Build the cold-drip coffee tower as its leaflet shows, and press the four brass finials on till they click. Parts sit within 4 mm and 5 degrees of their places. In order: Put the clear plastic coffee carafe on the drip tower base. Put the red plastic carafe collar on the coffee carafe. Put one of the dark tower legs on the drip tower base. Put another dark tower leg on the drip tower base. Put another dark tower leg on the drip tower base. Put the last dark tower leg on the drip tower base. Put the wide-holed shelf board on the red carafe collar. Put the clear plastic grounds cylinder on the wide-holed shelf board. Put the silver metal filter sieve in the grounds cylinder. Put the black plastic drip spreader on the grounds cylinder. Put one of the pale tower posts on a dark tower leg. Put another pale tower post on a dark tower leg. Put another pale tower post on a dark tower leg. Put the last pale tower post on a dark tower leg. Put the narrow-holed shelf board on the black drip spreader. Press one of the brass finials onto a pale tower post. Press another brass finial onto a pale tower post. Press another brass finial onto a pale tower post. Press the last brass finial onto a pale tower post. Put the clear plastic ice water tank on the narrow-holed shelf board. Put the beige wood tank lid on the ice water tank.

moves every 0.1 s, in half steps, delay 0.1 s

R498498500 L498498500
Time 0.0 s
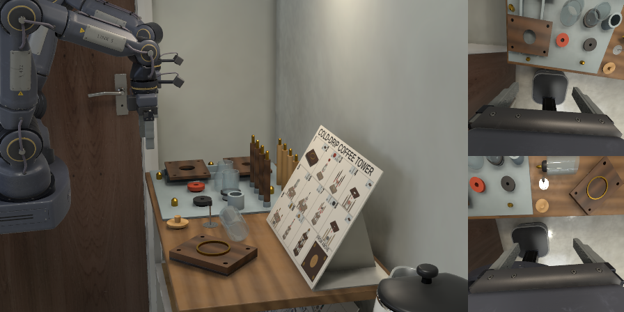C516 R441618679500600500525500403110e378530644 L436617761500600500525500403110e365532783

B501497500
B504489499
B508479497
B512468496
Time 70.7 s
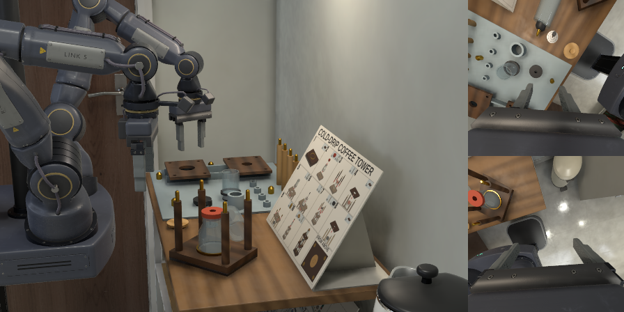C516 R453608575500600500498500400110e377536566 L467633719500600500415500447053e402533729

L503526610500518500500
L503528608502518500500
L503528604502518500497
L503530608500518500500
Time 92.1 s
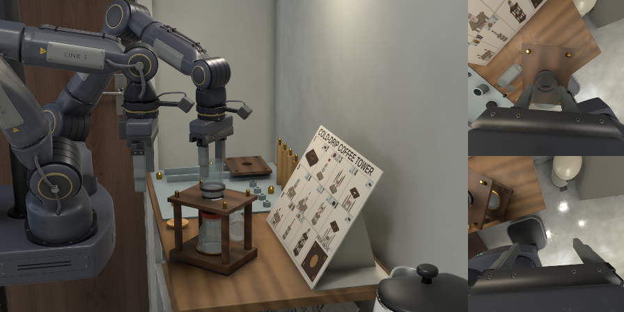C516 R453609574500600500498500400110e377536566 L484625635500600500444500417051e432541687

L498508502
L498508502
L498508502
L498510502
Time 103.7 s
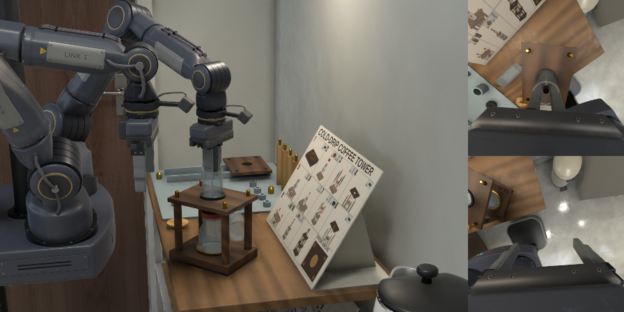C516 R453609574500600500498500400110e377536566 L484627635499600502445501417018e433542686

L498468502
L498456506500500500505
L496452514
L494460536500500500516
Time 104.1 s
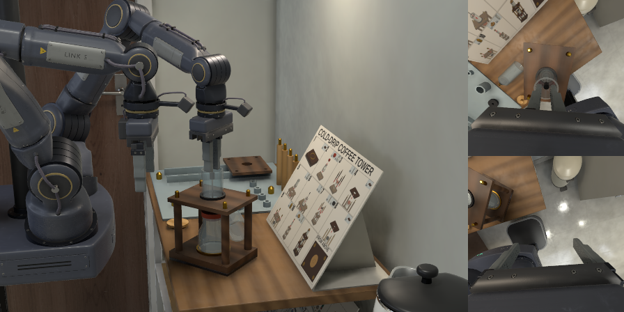C516 R453609574500600500498500400110e377536566 L484621635499600502445501417018e431540687

L491478566
L487498590500502500517
L487514604
L487526604500500500513
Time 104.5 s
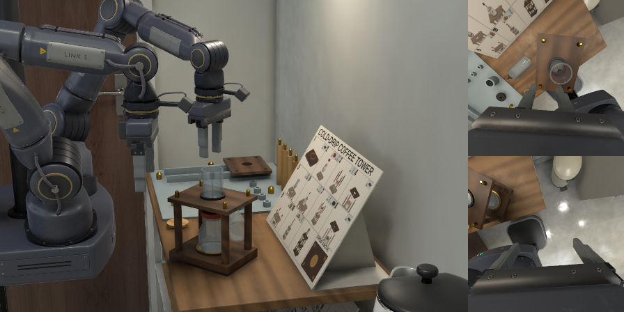C516 R453609574500600500498500400110e377536566 L483616648499600502444501417046e426536696

L487534602498500500500
L485538602498502500511
L485540600
L487546600
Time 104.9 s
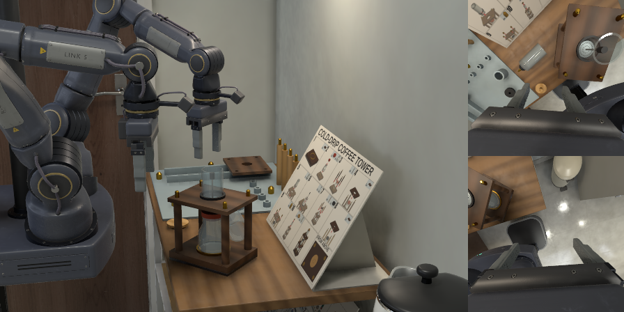C516 R453609574500600500498500400110e377536566 L480623670500600500443500418070e420534709

L487550598
L487552596500502500500
L487554594
L487556594
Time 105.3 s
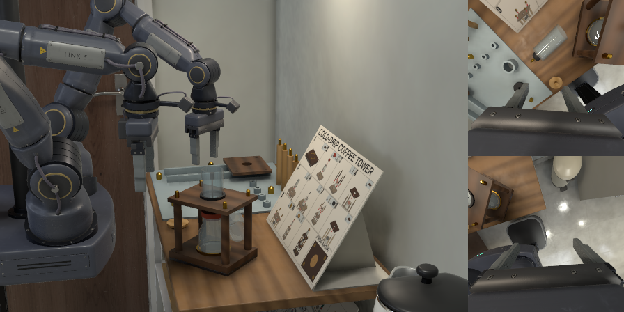C516 R453609575500600500498500400110e377536566 L478634691499600500443500418070e417534717

L489558590500500498500
L489564586
L489570584500502500500
L489572574
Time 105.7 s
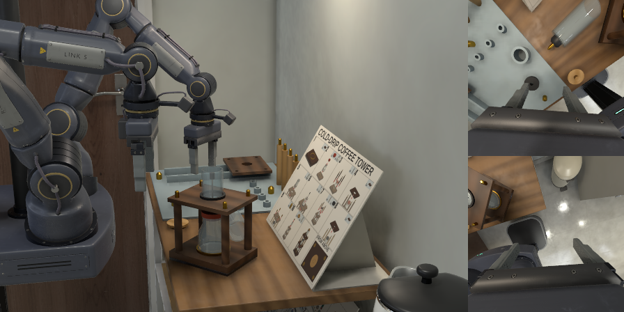C516 R453608575500600500498500400110e377536566 L476647710500600500442500418070e418537724

L491572562
L494564540
L496550518
L496536506
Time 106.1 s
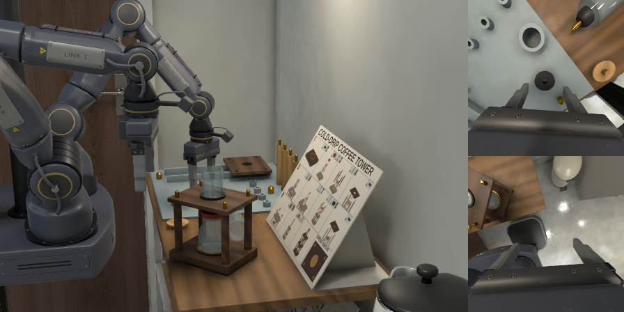C516 R453608575500600500498500400110e377536566 L474663724499600500442499419070e426543730

L498522502
L500510500
hold
L498500498
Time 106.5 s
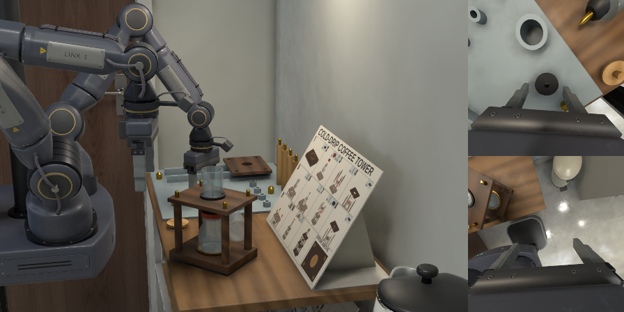C516 R453608575500600500498500400110e377536566 L474669724500600500442500419070e429546730

hold
L498498500
hold
hold
hold
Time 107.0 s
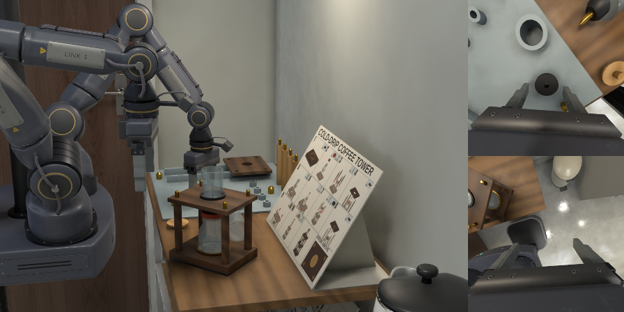C516 R453608575500600500498500400110e377536566 L474669724500600500442500419070e429546730

hold
L498510498
L498520498500500498500
L498524500
L498520500
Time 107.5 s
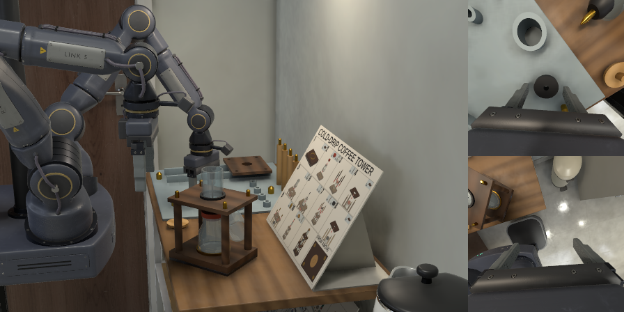C516 R453609575500600500498500400110e377536566 L474672724500600500442500419070e431547730

L498514500
L498508500
hold
hold
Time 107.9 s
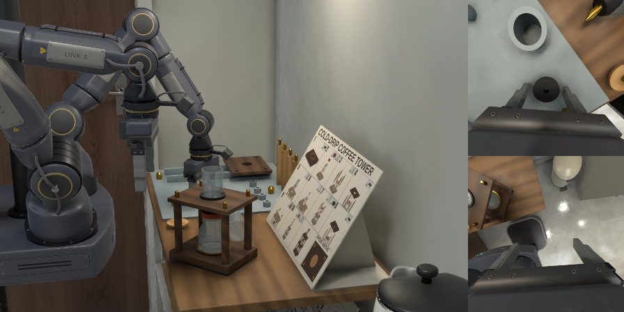C516 R453608575500600500498500400110e377536566 L474675724500600500442500419070e433549730

L498498500500500500472
hold
hold
hold
hold
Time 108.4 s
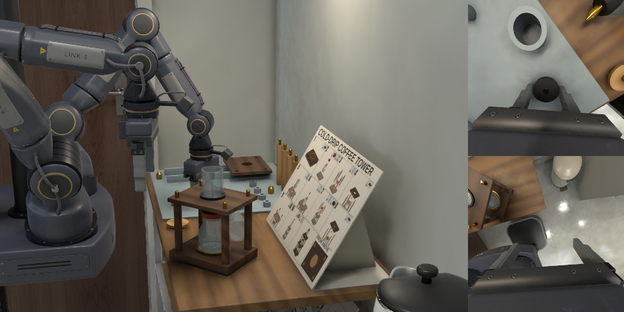C516 R453608575500600500498500400110e377536566 L474675724500600500442500419052e433549730

hold
L498496500
L498478500
L500458496
L500434478
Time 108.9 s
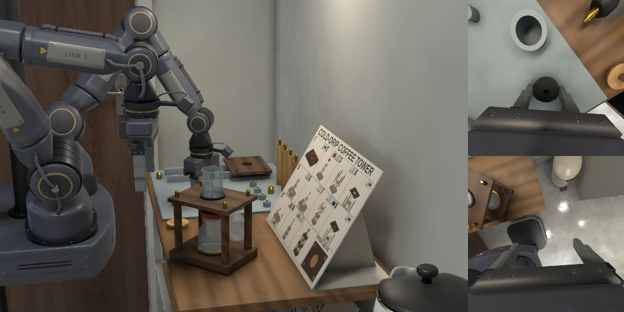C516 R453608575500600500498500400110e377536566 L474672724500600500442500419052e432548730

L502418458
L505414440
L507420430
L507424422500498500500
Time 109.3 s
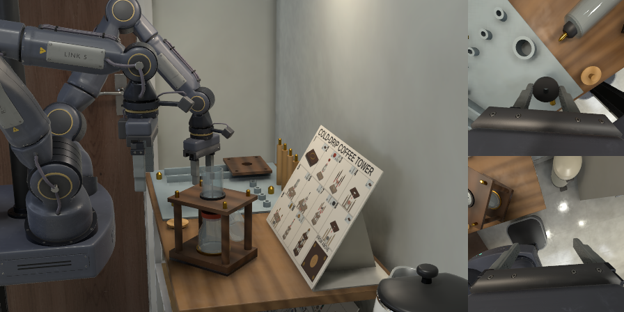C516 R453609575500600500498500400110e377536566 L475655714501600500442501419052e423540726

L507426418
L507430418
L509432414
L509436414
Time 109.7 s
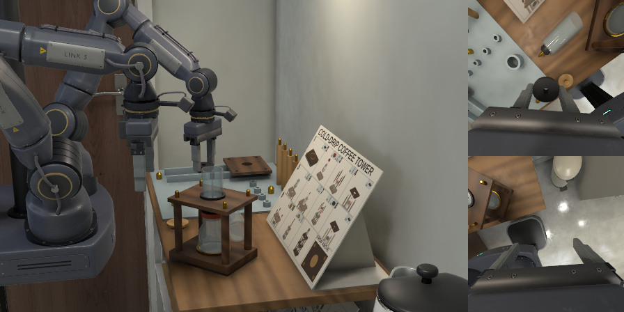C516 R453609575500600500498500400110e377536566 L477639696501600500443501418052e418535720

L509438412498498500500
L509438410
L509442408
L509446408
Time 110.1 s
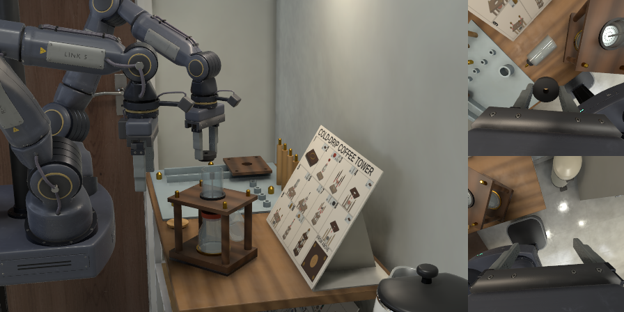C516 R453609575500600500498500400110e377536566 L480626677501600500443500418052e417534713

L509448406500498500500
L509450404
L509454402
L509462404
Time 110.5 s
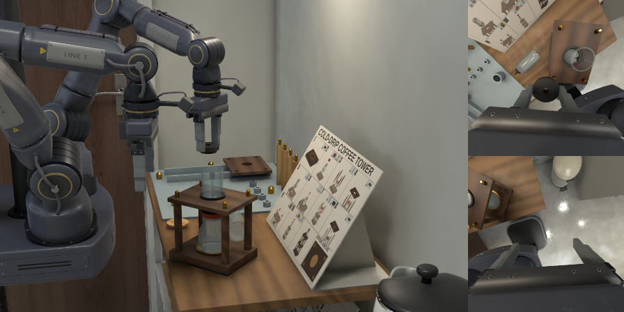C516 R453609574500600500498500400110e377536566 L482615656500600500444500417052e421534703

L509474410
L507492424
L505510444
L502526470
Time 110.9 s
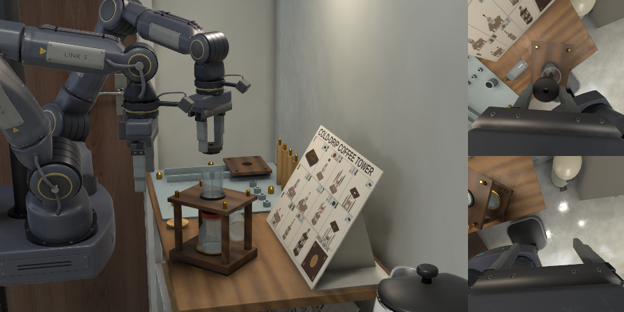C516 R453609574500600500498500400110e377536566 L484611637500600500444500417052e427537691

L500532490
L498526500
L498514502
L498506502
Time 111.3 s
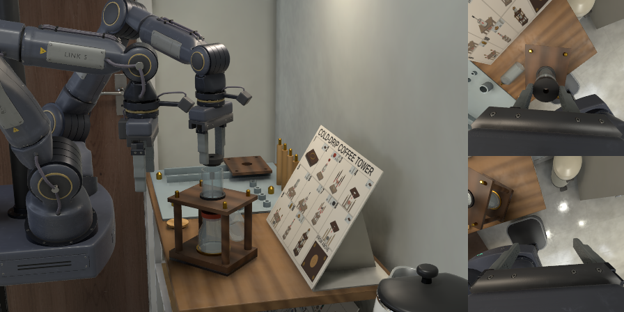C516 R453609574500600500498500400110e377536566 L485617635500600500444500417052e430539688

L498502502
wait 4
L496498502
hold
hold
hold
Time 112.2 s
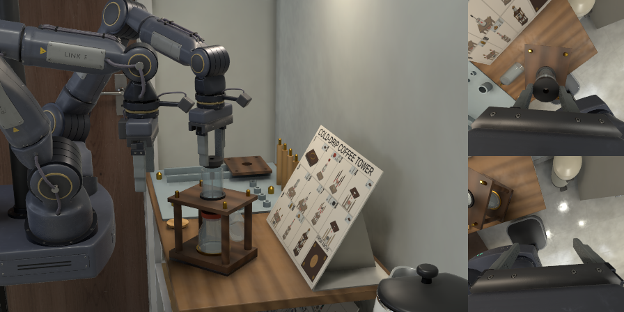C516 R453609574500600500498500400110e377536566 L484618635500600500444500417052e430540688

L498502504
L498506504
L498508504500498502500
L498508502
L498508502500500500500
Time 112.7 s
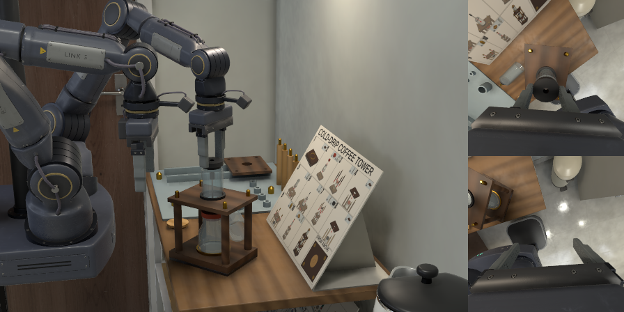C516 R453609574500600500498500400110e377536566 L484619635500600500444500417052e430540688

L496510502
L496510502
L498508502
L498504502
